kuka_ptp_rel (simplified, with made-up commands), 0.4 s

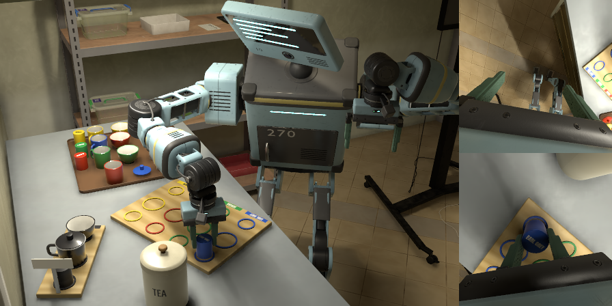R joints -54 143 80 89 93 -83 28, 575 -214 825, 0 0 -100, 39 -92 0, 43. L joints 149 48 -82 119 -60 105 -104, 392 203 1057, 0 0 -100, 0 -100 0, 110. Torso joints 326. Base. Camera 1619 42 1654, -87 -16 -46, -17 98 0

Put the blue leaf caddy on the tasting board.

R: PTP_REL {A1 -0.33, A2 0.11, A3 -0.26, A4 -0.20, A5 -0.22, A6 0.45, A7 -0.07}
R: GRIP(33.1)
